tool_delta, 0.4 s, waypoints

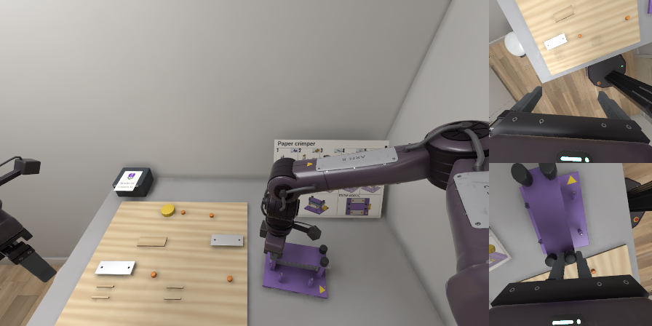R 88 621 346, 0 100 0, -31 0 -95, 21. L -385 388 204, 0 100 0, 89 0 -45, 110. Base. Camera 739, 0 64 77, 100 0 0

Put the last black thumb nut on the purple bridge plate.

R500499502500500610491 L500500501500500500500 B500500500
